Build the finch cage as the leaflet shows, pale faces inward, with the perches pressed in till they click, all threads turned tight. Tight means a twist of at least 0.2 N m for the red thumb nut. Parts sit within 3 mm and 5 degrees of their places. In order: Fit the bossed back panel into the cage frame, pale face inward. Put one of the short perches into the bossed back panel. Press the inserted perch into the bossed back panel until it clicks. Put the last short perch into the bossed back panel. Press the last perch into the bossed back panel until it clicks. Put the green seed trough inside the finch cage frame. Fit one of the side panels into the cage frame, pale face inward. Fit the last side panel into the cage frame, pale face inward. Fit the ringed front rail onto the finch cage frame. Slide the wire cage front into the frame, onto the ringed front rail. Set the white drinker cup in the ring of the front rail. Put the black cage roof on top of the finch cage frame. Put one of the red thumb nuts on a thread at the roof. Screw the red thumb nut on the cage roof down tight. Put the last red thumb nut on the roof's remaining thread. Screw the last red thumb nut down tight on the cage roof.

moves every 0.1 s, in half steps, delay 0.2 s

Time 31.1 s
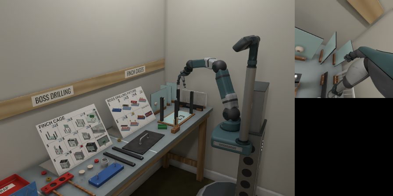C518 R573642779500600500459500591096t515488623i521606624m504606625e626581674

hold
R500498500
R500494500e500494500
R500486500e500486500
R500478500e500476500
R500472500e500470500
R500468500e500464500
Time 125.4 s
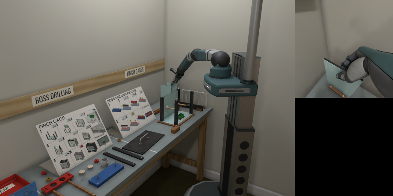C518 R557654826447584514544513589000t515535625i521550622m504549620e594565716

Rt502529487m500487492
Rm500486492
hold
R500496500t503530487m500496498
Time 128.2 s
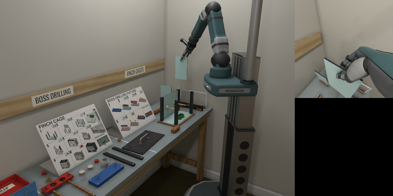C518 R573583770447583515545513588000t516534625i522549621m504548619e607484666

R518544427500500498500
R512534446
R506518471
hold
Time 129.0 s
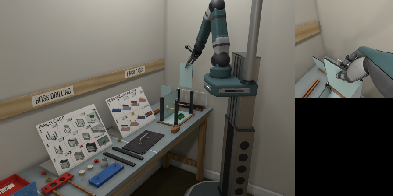C518 R579593747447584515545513588000t516534625i522549621m504548619e609480656

R488524488514490498500
R490532489512492498500
R495534497
R500532500
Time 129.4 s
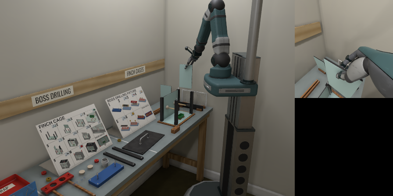C518 R578596746448584517542508590000t516534625i522549621m504548619e608481658

R500524500
R500514500
hold
hold
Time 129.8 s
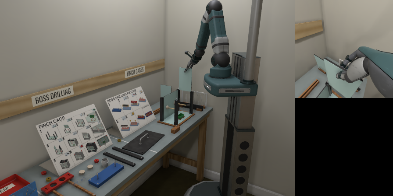C518 R578602745448583518541506591000t516534625i522549621m504548619e607483664

hold
R502528502
R502558502500502500500
R500580502
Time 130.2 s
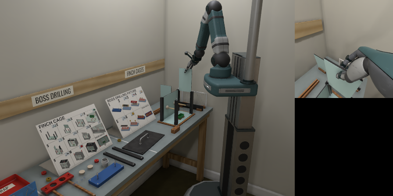C518 R578603746448583518541505591000t516534625i522549621m504548619e607483665

R500588502
R502594500500500500500
R502592498
R502592500
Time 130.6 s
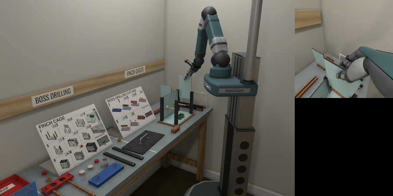C518 R578621746448583518541506591000t516534625i522549621m504548619e603492680

R502592500
R502588500
R502578498
R502554498
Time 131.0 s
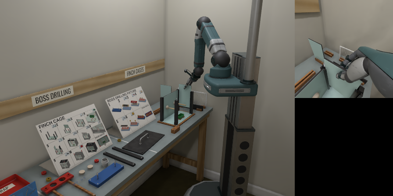C518 R578641746448583518541506591000t516534625i522549621m504548618e599507697

R502532500
R502514500
Rt503531487m501498499
Rt502531487m501497499
